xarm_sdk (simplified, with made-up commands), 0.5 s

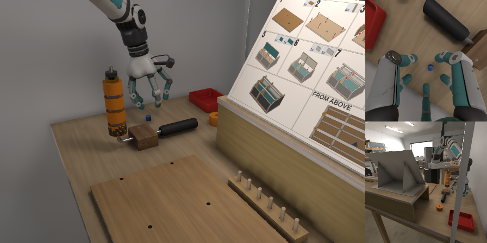R 745 -142 74, 8 -17 -98, -45 87 -19, 70, tips 0 -43 147, 41 -13 147, 25 35 146, -25 35 146, -41 -13 147. Base. Camera -90 -503 455, 85 26 -45, 29 -96 0
arm.set_servo_cartesian([745.1, -141.6, 73.8, -168.9, -0.5, -152.6])
arm.set_gripper_position(375)
arm.move_thumb(0.0, -42.7, 146.7)
arm.move_index(40.9, -13.2, 146.6)
arm.move_middle(25.1, 34.9, 146.5)
arm.move_ring(-24.9, 35.0, 146.4)
arm.move_little(-40.9, -12.9, 146.5)
base.move(0.0, 0.0, 0.0)

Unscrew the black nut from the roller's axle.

arm.set_servo_cartesian([744.2, -138.0, 73.1, -180.2, 0.1, -152.6])
arm.set_gripper_position(376)
arm.move_thumb(0.0, -42.8, 146.7)
arm.move_index(41.1, -13.1, 146.6)
arm.move_middle(25.1, 35.1, 146.4)
arm.move_ring(-24.9, 35.3, 146.3)
arm.move_little(-41.0, -12.8, 146.5)
